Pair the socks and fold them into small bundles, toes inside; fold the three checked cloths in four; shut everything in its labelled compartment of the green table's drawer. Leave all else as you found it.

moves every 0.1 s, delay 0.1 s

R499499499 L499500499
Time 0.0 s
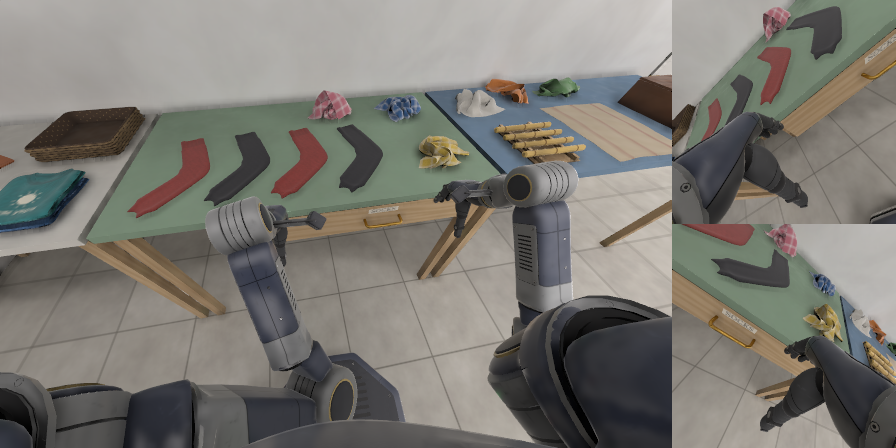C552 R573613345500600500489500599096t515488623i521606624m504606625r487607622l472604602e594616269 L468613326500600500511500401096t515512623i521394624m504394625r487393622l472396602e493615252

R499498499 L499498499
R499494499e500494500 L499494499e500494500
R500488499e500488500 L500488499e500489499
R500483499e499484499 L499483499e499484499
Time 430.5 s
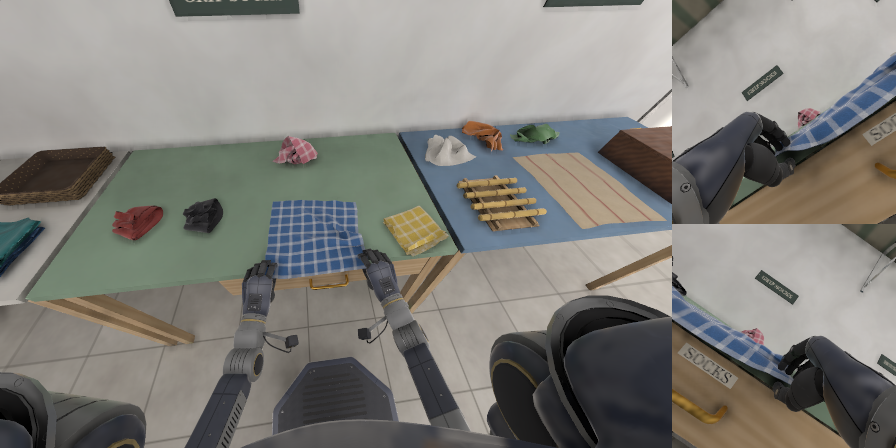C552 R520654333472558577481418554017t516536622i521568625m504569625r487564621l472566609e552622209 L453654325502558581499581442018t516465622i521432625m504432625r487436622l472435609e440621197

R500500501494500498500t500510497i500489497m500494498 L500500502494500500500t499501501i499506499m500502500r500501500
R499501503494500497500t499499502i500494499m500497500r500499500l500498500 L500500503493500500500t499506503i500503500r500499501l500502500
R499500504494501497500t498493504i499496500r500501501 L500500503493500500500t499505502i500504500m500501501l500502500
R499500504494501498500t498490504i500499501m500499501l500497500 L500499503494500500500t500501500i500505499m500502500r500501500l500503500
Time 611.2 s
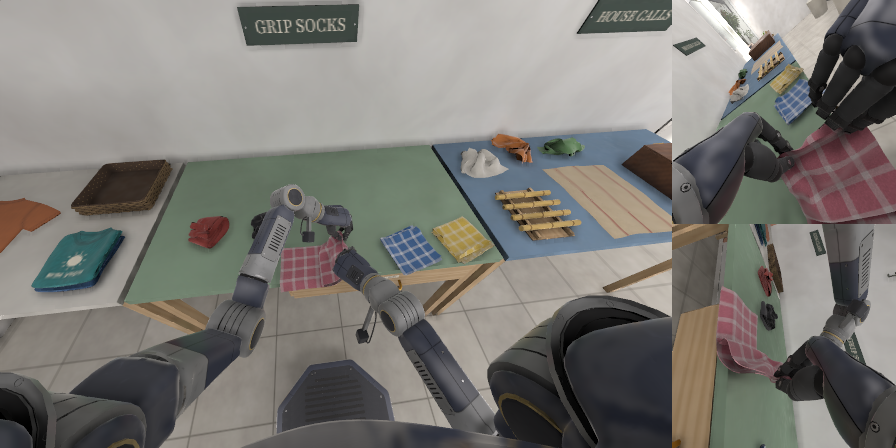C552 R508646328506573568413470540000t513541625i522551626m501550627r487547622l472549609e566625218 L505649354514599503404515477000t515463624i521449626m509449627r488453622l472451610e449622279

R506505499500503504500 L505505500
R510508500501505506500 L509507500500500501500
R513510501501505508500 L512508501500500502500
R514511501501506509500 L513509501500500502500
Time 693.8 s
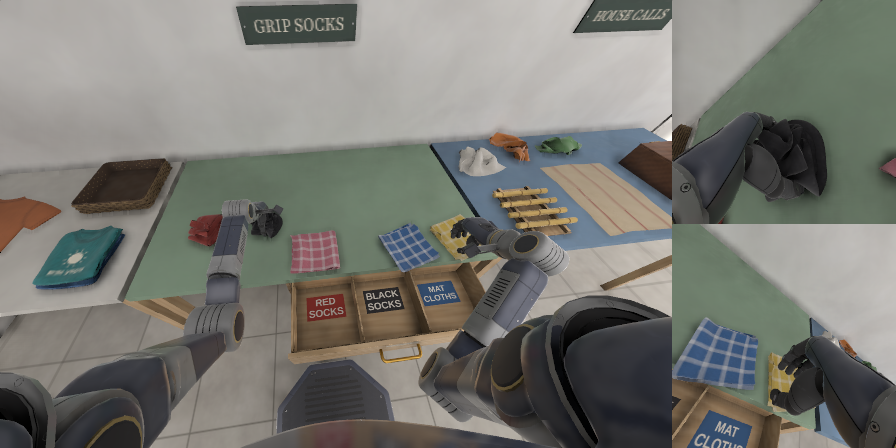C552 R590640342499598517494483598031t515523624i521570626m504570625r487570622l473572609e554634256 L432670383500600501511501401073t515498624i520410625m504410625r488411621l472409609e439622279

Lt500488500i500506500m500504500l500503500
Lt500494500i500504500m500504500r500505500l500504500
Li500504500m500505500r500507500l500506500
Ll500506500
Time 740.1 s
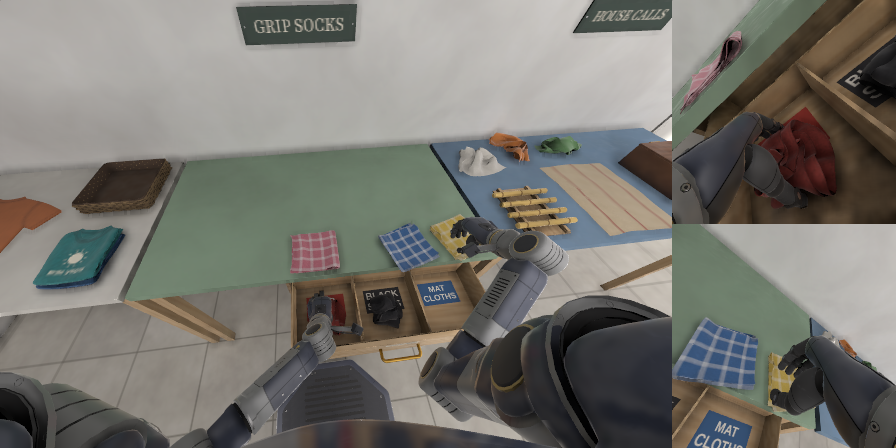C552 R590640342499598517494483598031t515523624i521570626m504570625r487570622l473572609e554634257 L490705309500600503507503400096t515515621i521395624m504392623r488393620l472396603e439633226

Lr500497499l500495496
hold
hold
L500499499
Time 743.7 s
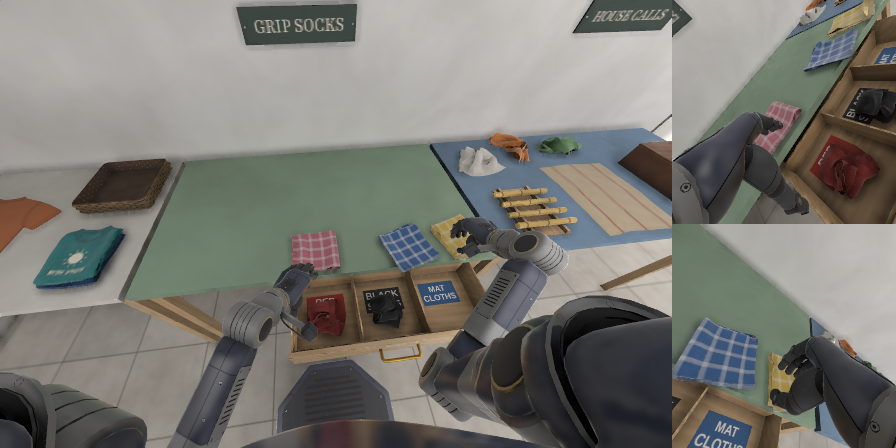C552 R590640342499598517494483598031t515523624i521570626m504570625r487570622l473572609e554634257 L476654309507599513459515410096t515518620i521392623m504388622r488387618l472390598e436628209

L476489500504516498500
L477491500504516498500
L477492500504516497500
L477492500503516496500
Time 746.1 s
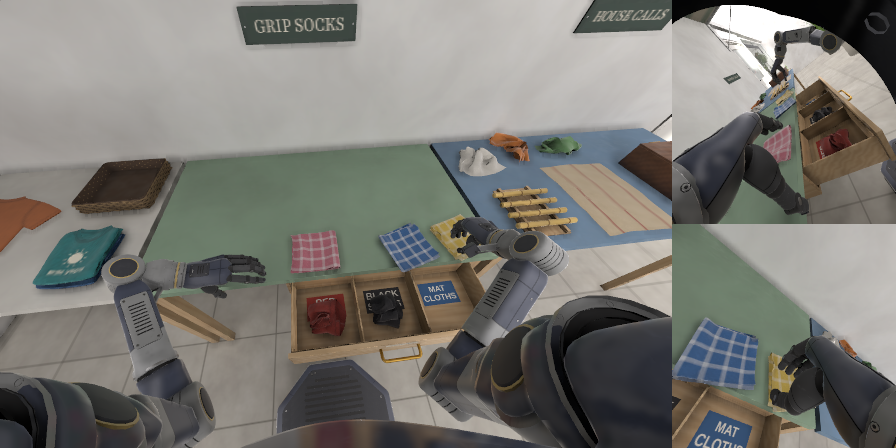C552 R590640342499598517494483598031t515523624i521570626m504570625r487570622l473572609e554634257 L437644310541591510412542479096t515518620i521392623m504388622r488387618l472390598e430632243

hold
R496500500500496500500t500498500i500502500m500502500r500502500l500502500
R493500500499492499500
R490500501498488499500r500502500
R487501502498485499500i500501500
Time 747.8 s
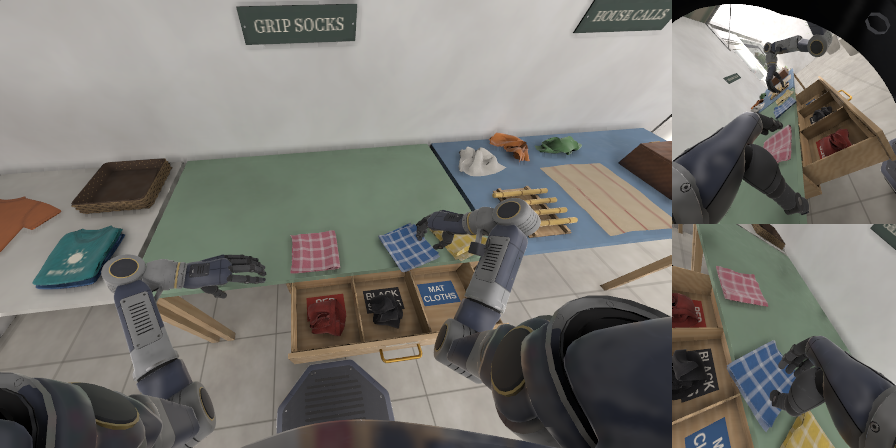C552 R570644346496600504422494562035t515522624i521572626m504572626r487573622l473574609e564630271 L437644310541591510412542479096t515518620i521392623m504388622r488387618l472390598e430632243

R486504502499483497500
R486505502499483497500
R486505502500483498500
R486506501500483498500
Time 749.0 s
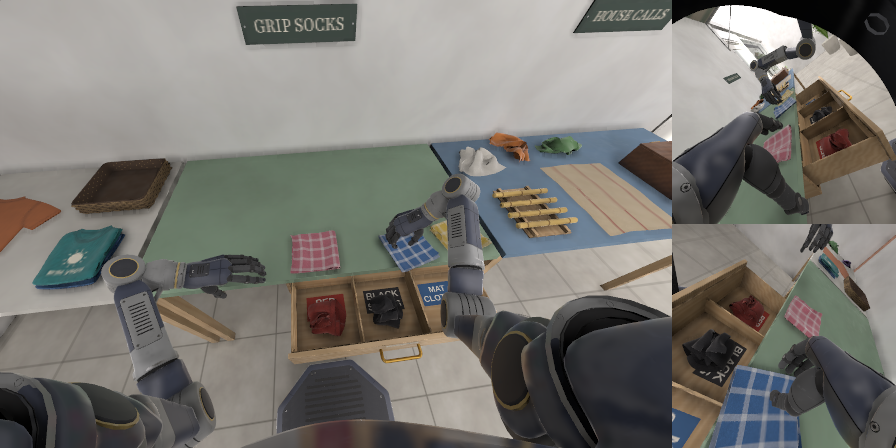C552 R553654350505600501401506488035t515522624i521572626m504572626r487573622l473574609e568623285 L437644310541591510412542479096t515518620i521392623m504388622r488387618l472390598e430632243

R493516502500486498500
R494518502501487498500
R495516501501490499500
R496512501501493499500
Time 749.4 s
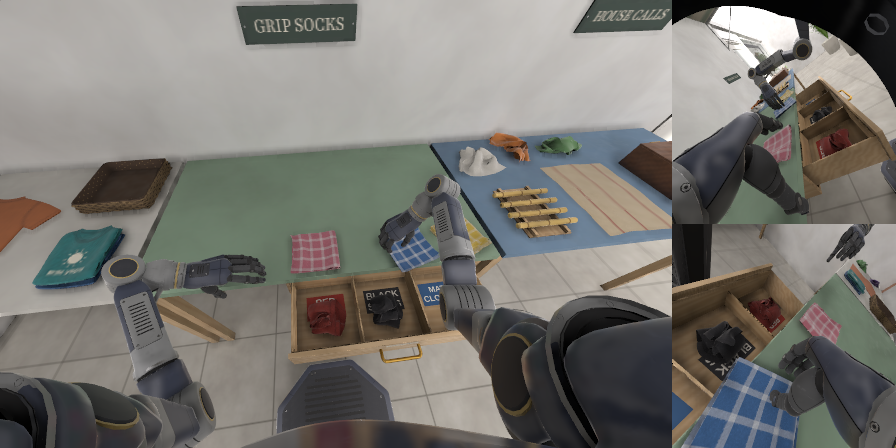C552 R550661351509600503406509467035t515522624i521572626m504572626r487573622l473574609e567621288 L437644310541591510412542479096t515518620i521392623m504388622r488387618l472390598e430632243

R498506500501496499500
hold
hold
R501501499
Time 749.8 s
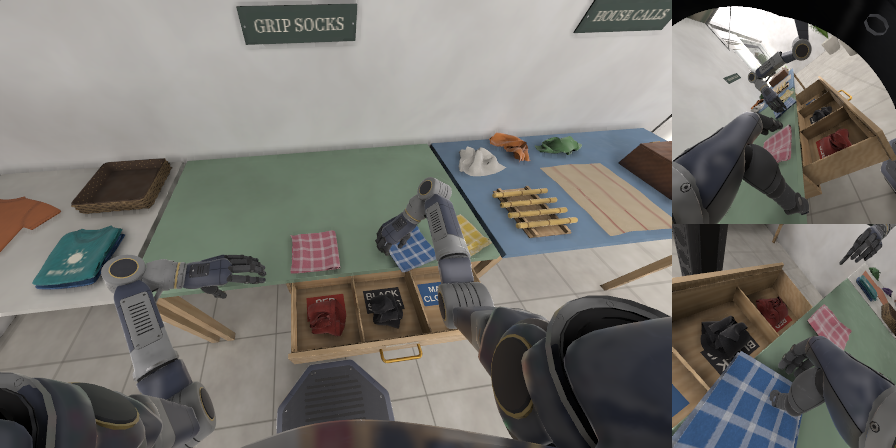C552 R549664352510599504409511460035t515522624i521572626m504572626r487573622l473574609e567621289 L438644310541591510412542479096t515518620i521392623m504388622r488387618l472390598e430632243

R501503499
R500505499
R500507499
R500507499
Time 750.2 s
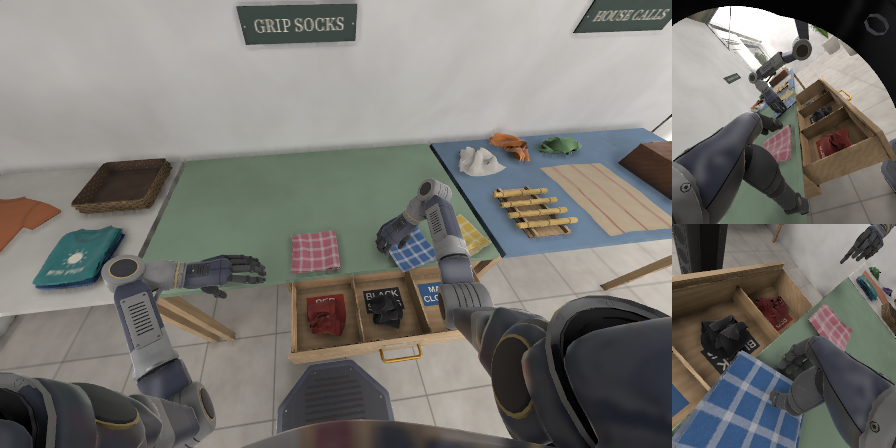C552 R549666352510599504409511461035t515522624i521572626m504572626r487573622l473574609e567621289 L437644310541591510412542479096t515518620i521392623m504388622r488387618l472390598e430632243

R500507499
R500506499
R500504499
R500503499500500500500
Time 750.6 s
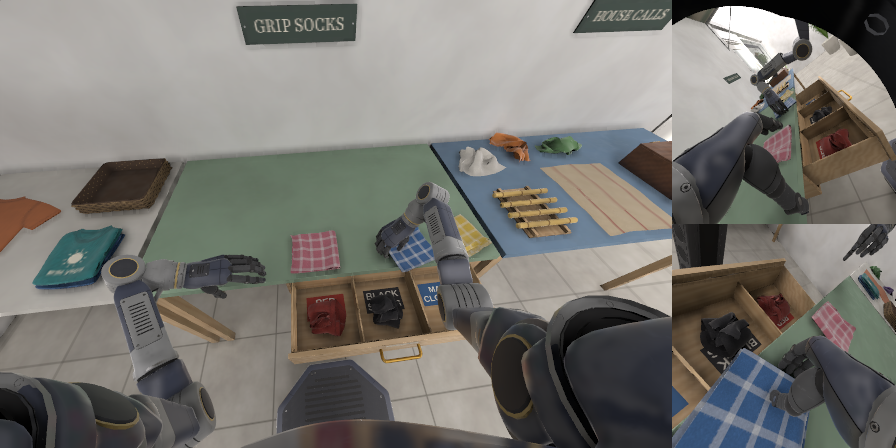C552 R549669352510599504409511461035t515522624i521572626m504572626r487573622l473574609e567621289 L437644310541591510412542479096t515518620i521392623m504388622r488387618l472390598e430632243

hold
hold
R502502500t500504500i500496500m500496500r500496500l500496500
R503502500501500498500m500495500r500495500l500495500
R503502500t500504500i500495500m500495500r500495500
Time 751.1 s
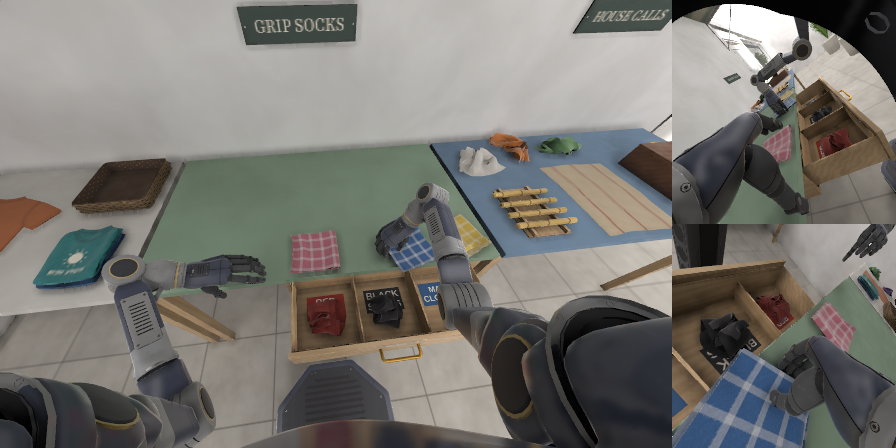C552 R549669352509599504409510460034t515522624i521571625m504571625r487572622l473573609e567621289 L438644310541591510412542479096t515518620i521392623m504388622r488387618l472390598e430632243

R504503500501500498500t500504500i500495500m500495500r500495500l500495500
R504503501501500498500i500495500m500495500r500495500l500495500
R505503501501500498500t499503500i500495500m500495500r500495500l500495500
R505503501501500498500t499503500i500495500m500495500r500495500l500495500
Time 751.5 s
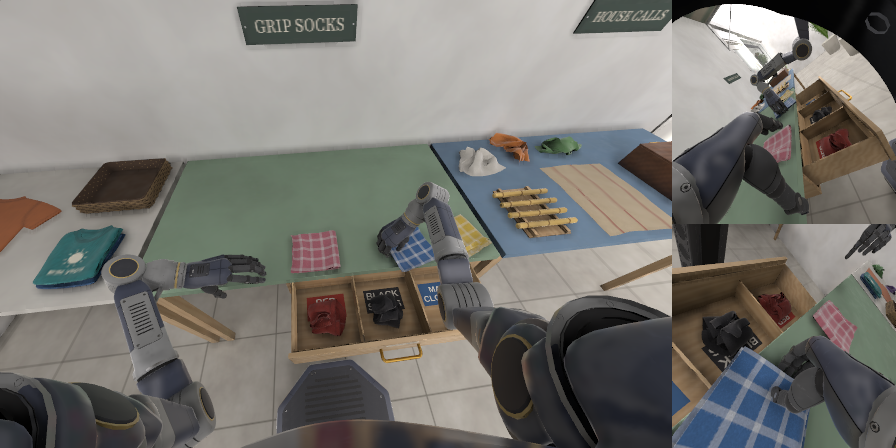C552 R550669352511599505409512461023t516527624i521566625m504564625r487565622l473567609e567621289 L438644310541591510412542479096t515518620i521392623m504388622r488387618l472390598e431632243

R504503500501500498500t500504500i500495500m500495500r500495500l500495500
R504503500501500498500t500504500i500495500m500494500r500495500l500495500
R504502500501500498500t500504500i500495500m500494500r500495500l500495500
R505502501501500497500t500504500i500495500m500494500r500495500l500495500
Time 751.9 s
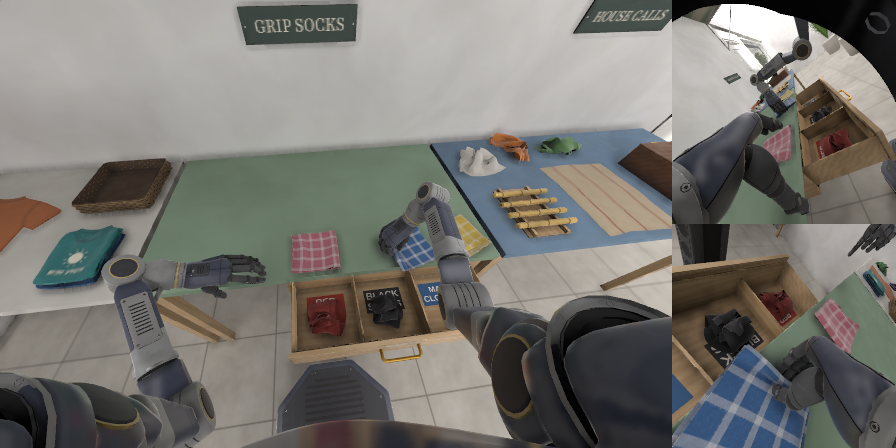C552 R551669353513599506409514460013t515531624i521561625m504558626r487559622l473560609e567621289 L438644310541591510412542479096t515518620i521392623m504388622r488387618l472390598e430632243

R504502501t500504500i500495500m500494499r500494500l500494500
R503502500t500505500i500495500m500494499r500494500l500494500
Rt500505500i500495500m500493499r500494500l500494500
Rt500506500i500494500r500495500l500495500
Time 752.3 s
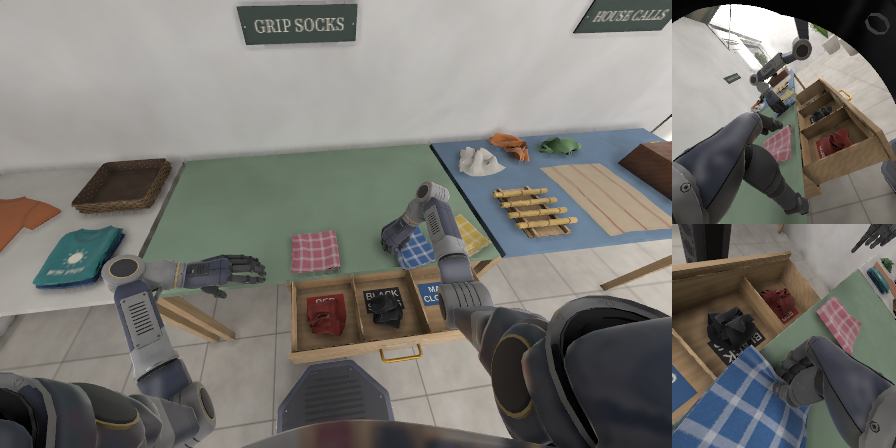C552 R552669353516599506410517460004t515534625i521555626m504552626r487552622l473554610e567620289 L438644310541591510412542479096t515518620i521392623m504388622r488387618l472390598e430632243

Ri500494499
Rt500505499i500496499m501497499
Rt501512497i500494498m501495498
Rt502525491i499488495m501491496
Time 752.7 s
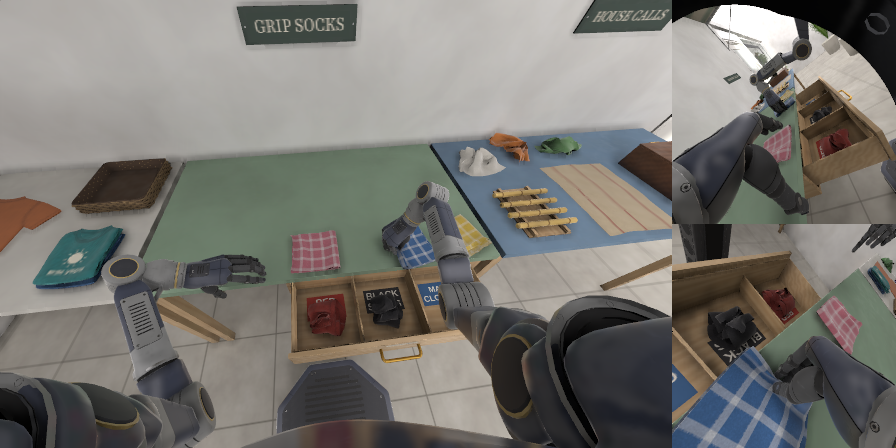C552 R552669353516599507410517460002t515534626i521552626m503550627r487547622l473549610e567621289 L438644310541591510412542479096t515518620i521392623m504388622r488387618l472390598e430632243

Rt504536484i498482492m501488494
R502500499t504537482i497480491m501488493
R502498500500500501500
R502496500499500503500
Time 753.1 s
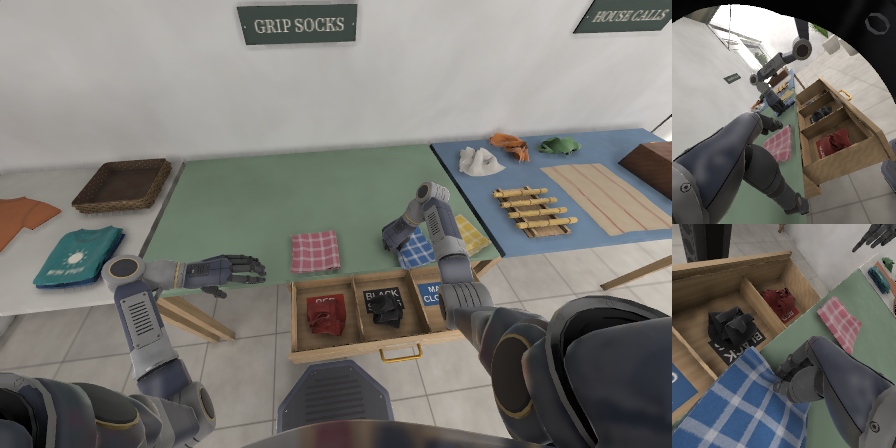C552 R552669353516599507410517460000t515536625i521552626m504550627r487547622l473549610e567621289 L438644310541591510412542479096t515518620i521392623m504388622r488387618l472390598e430632243

R502493500499501503500
R503491500499501503500
R503490500499500503500
R503490500499500503500
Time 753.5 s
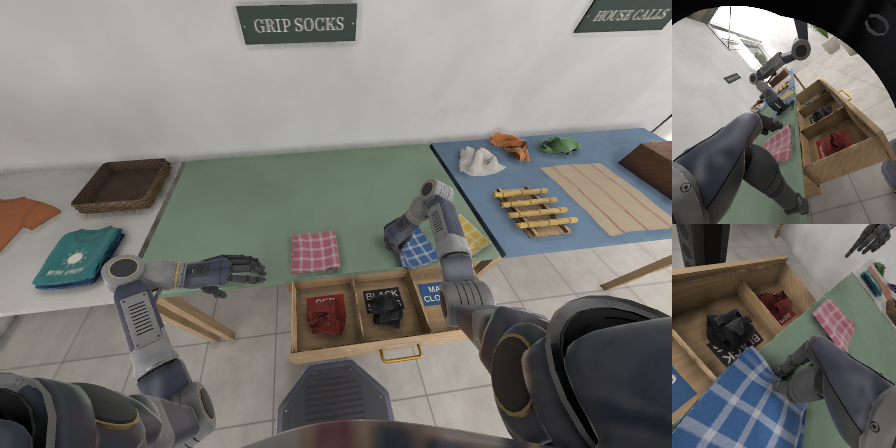C552 R553667353512599505409513461000t517537625i523551626m509552627r487547622l473549610e568620290 L437644310541591510412542479096t515518620i521392623m504388622r488387618l472390598e430632243

R503489500499500503500
R504489501499500502500
R505489502498500502500
R507488502498500503500
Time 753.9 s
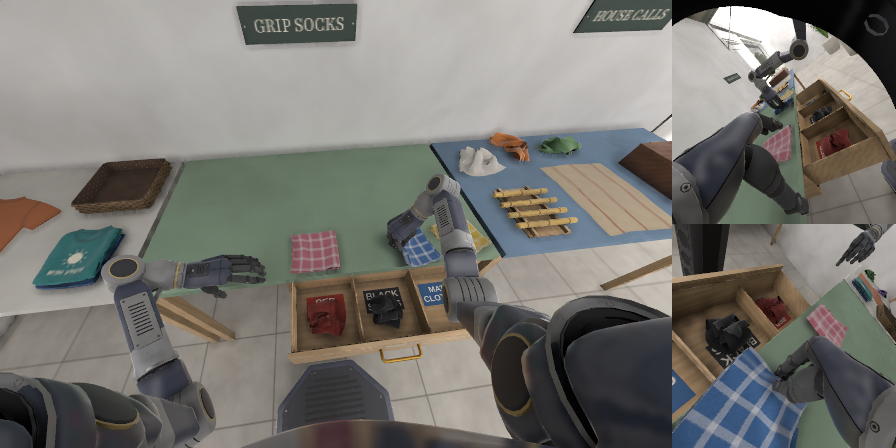C552 R554662354508600504408509461000t517537625i523551626m509552628r487547622l473549610e569618292 L437644310541591510412542479096t515518620i521392623m504388622r488387618l472390598e430632243

R508487502
R508488502499500502500
R509487503499500503500
R509486503499500503500
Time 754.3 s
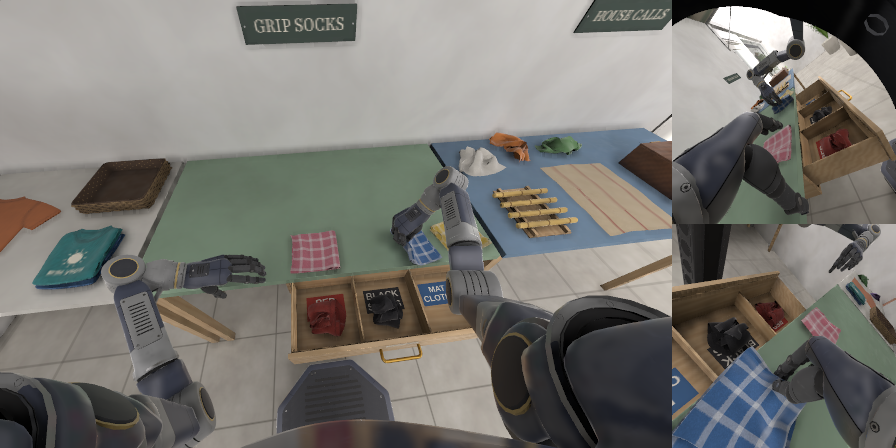C552 R557657355504600501408504461000t517537625i523551626m509552628r487547622l473549610e571615295 L437644310541591510412542479096t515518620i521392623m504388622r488387618l472390598e430632243

R509487503499500502500
R507490503
R505492502500500501500
hold
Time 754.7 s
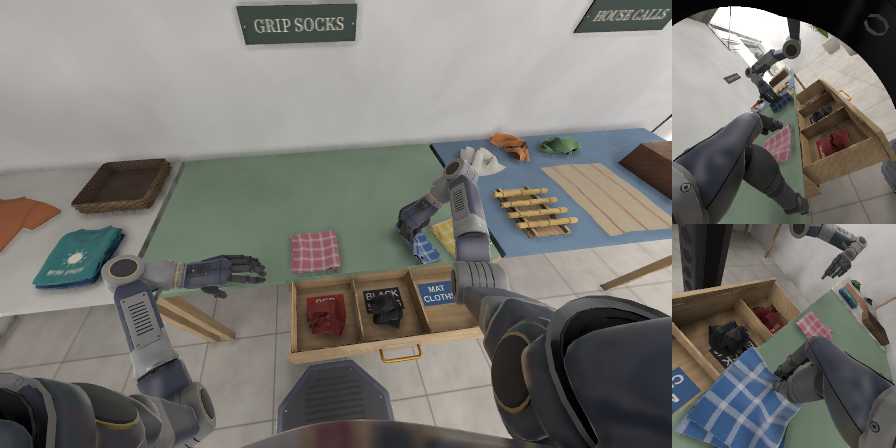C552 R561652357501600500408501460000t517537625i523551626m509552628r487547622l473549610e573612298 L437644310541591510412542479096t515518620i521392623m504388622r488387618l472390598e430632243

R501498499
hold
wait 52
R502497500
R504494500500500501500
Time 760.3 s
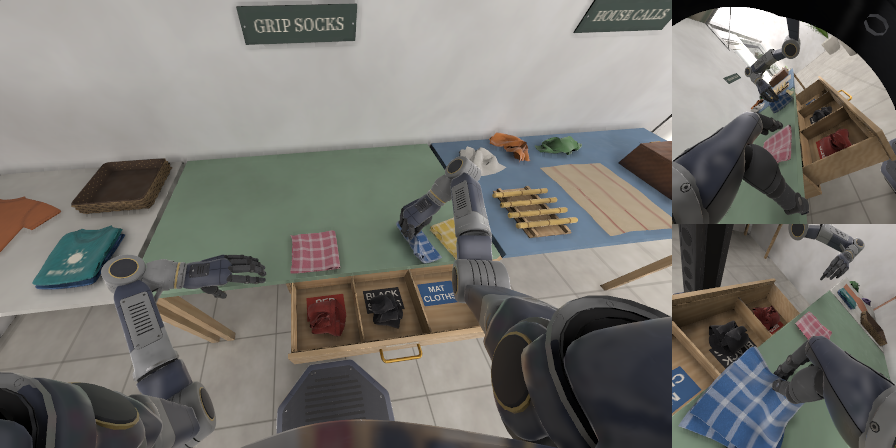C552 R561651357500600500408500460000t517537625i523551626m509552628r487547622l473549610e573611298 L437644310541591510412542479096t515518620i521392623m504388622r488387618l472390598e430632243

R505491501499501502500
R506490502e508491505
R506488502500501501500e512490504
R507487502500502502500e513490503
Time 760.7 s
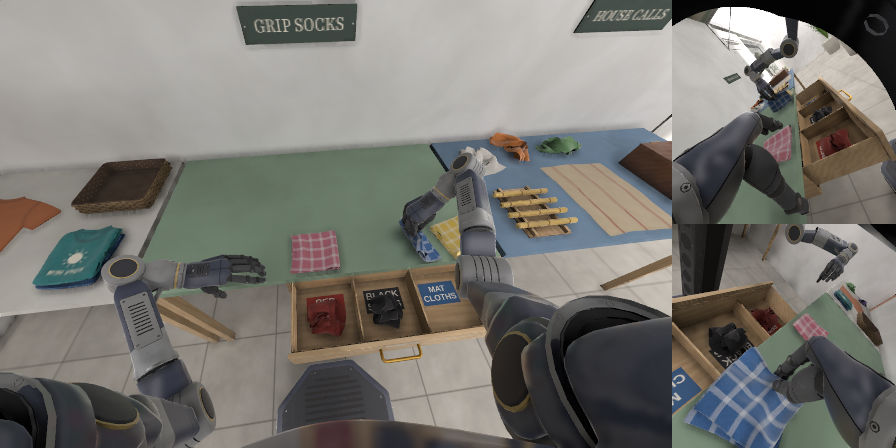C552 R563648358498600499408498461000t517537625i523551626m509552628r487547622l473549610e576609299 L437644310541591510412542479096t515518620i521392623m504388622r488387618l472390598e430632243

R506487501499502502500e512489503
R505487501499501502500e511489503
R504487501499502502500e510491503
R504487500499503501500e509492501
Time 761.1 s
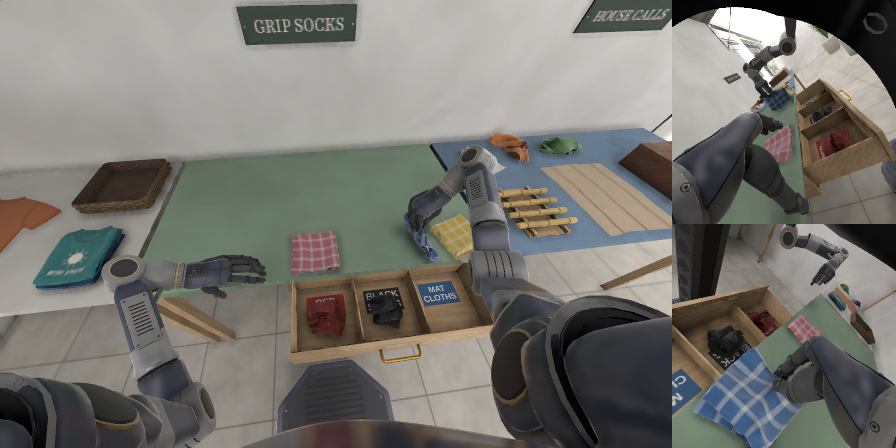C552 R566642359496600498407495463000t517537625i523551626m509552628r487547622l473549610e581605300 L437644310541591510412542479096t515518620i521392623m504388622r488387618l472390598e430632243

R504486500500504501500e508493500
R503486500500504502500e508494500
R502487500500504502500e507494501
R502487500500504501500e506495500
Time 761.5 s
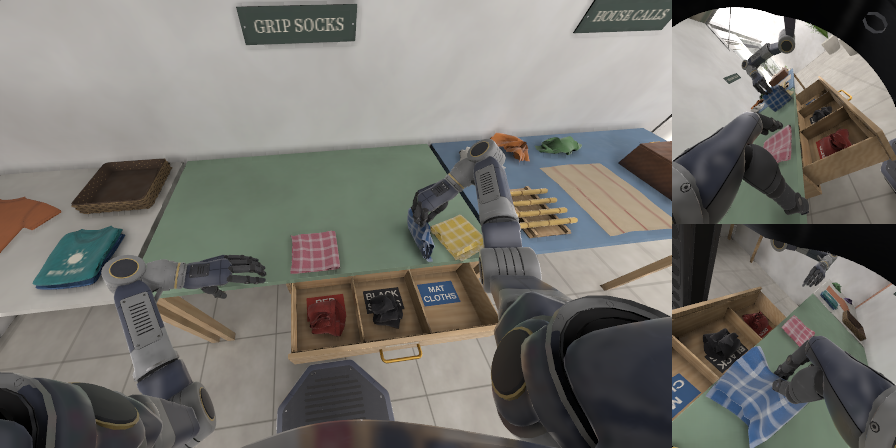C552 R567637360493600498405493468000t517537625i523551626m509552628r487547622l473549610e585602300 L437644310541591510412542479096t515518620i521392623m504388622r488387618l472390598e430632243

R501488500500503501500e505495501
R501492499499502501500
R501495499
R500498499500501500500
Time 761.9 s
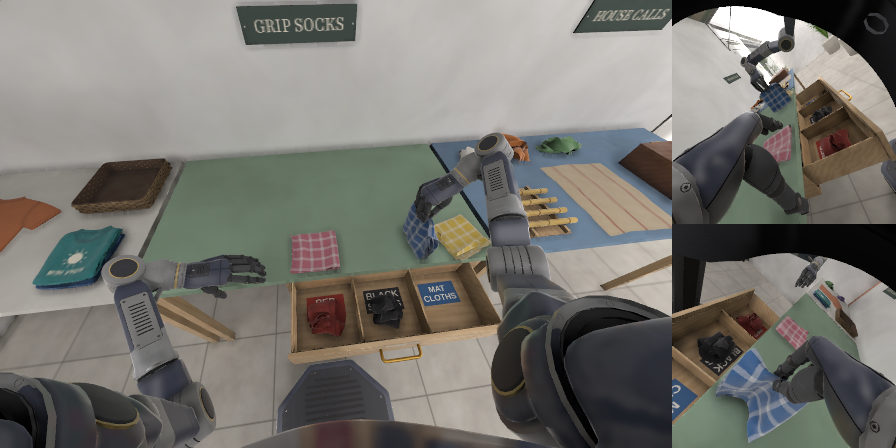C552 R568632360492600497404491473000t517537625i523551626m509552628r487547622l473549610e587600300 L437644310541591510412542478096t515518620i521392623m504388622r488387618l472390598e430632243

hold
hold
hold
hold
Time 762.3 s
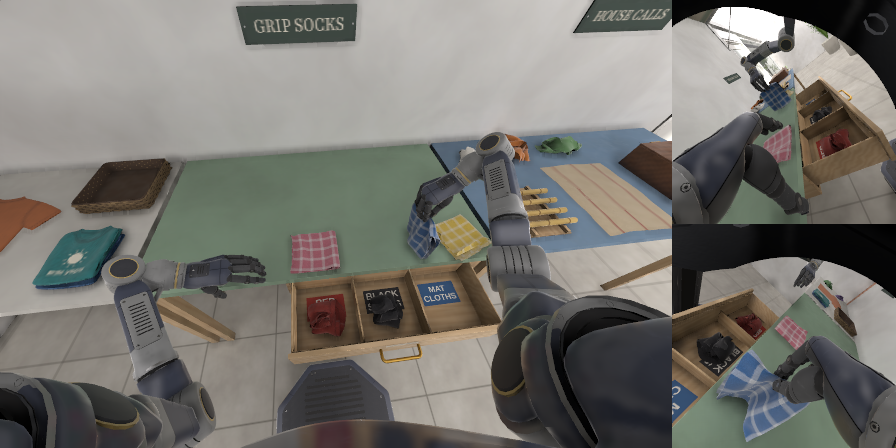C552 R568632360492600497404491474000t517537625i523551626m509552628r487547622l473549610e587600300 L437644310541591510412542479096t515518620i521392623m504388622r488387618l472390598e430632243

hold
hold
hold
hold
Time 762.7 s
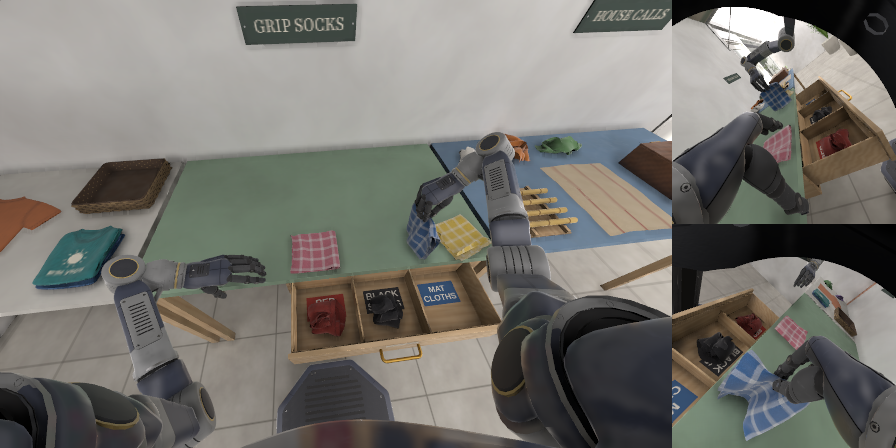C552 R568632360492600497404491474000t517537625i523551626m509552628r487547622l473549610e587600300 L437644310541591510412542479096t515518620i521392623m504388622r488387618l472390598e430632243

hold
hold
hold
hold
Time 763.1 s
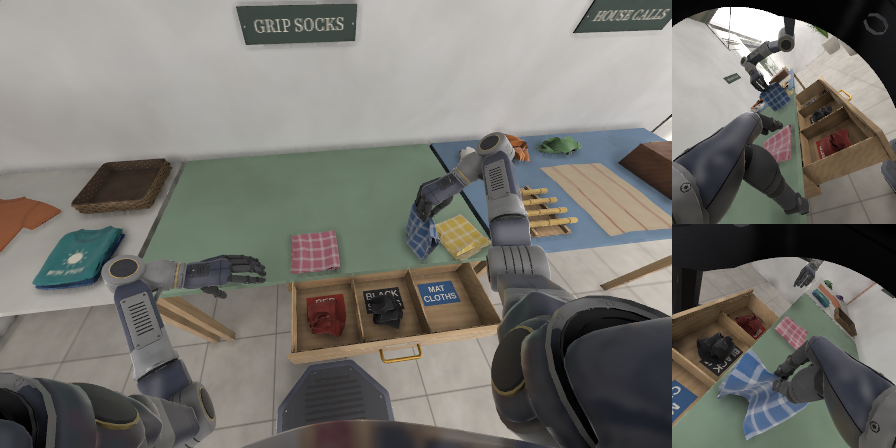C552 R568632360492600497404491474000t517537625i523551626m509552628r487547622l473549610e587601300 L437644310541591510412542479096t515518620i521392623m504388622r488387618l472390598e430632243

hold
hold
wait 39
R501498496500503500500
R502497492500506500500e507506490
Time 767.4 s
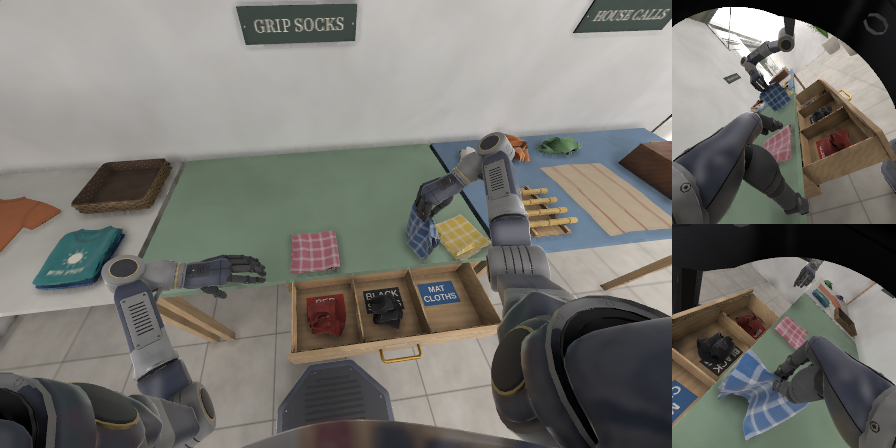C552 R568632360492600497404491474000t517537625i523551626m509552628r487547622l473549610e587600300 L437644310541591510412542479096t515518620i521392623m504388622r488387618l472390598e430632243

R503496489500509499500e512507483
R505495486500511499500e513508480
R505495485500512500500e512510478
R505495485500513500500e512509477
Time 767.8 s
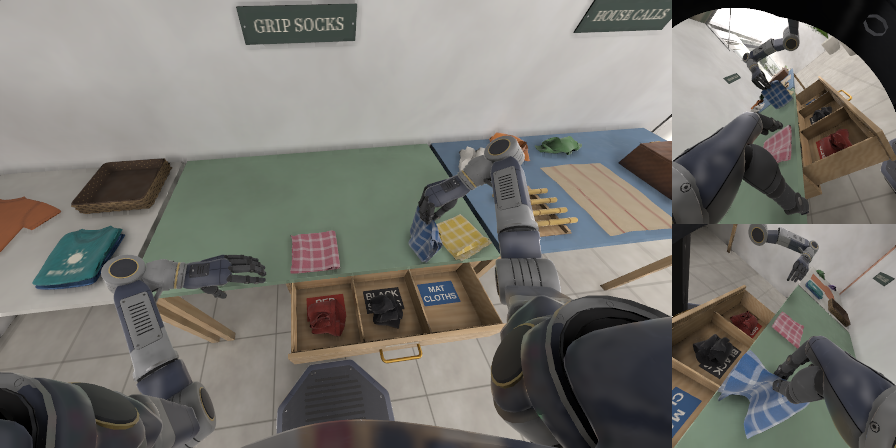C552 R570630356493600499401492486000t517537625i523551626m509552628r487547622l473549610e591604293 L437644310541591510412542479096t515518620i521392623m504388622r488387618l472390598e430632243

R506496485500513500500e512508476
R507497485500513500500e511507475
R507498485500513500500e510507475
R507498485500513500500e509506475
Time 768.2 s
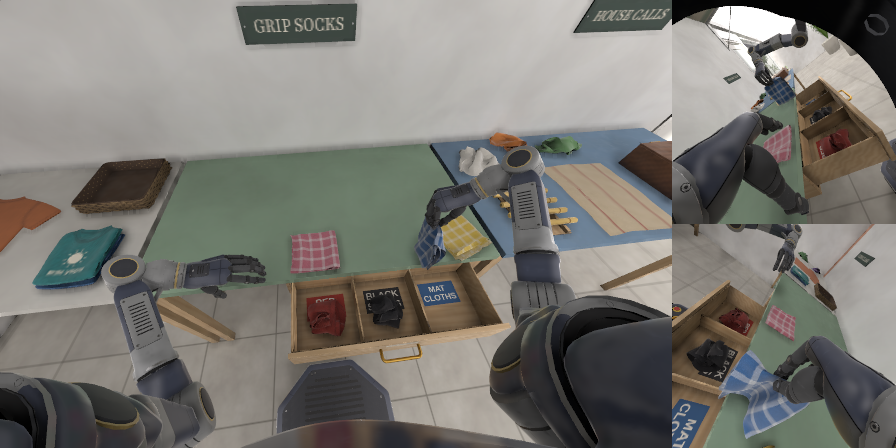C552 R573629350493600500400493506000t516537625i523551626m509553628r487547622l473549610e596608282 L437644310541591510412542479096t515518620i521392623m504388622r488387618l472390598e430632243

R507499484500513500500e507506475
R508500484500513500500e503508476
R509500484500513500500
R509500484500513499500
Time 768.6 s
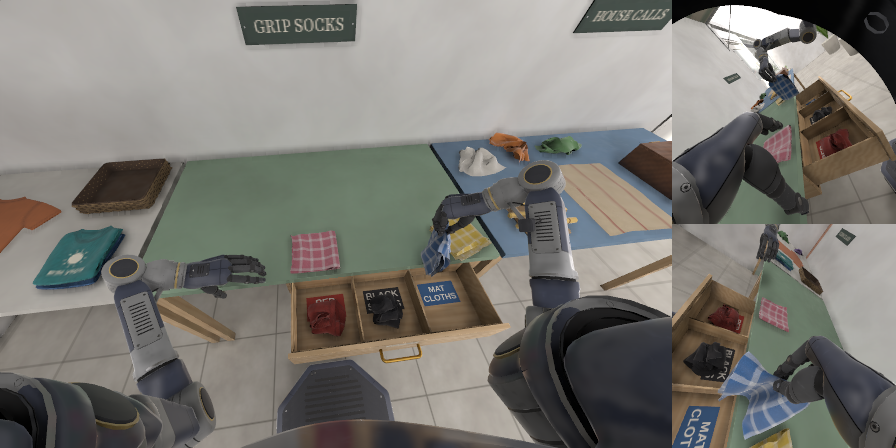C552 R576629344493600502404493526000t516537625i523551626m509553628r487547622l473549610e599611271 L437644310541591510412542479096t515518620i521392623m504388622r488387618l472390598e430632243

R509500484499513499500
R509500484499513500500
R510500485500513500500
R510500485500513499500
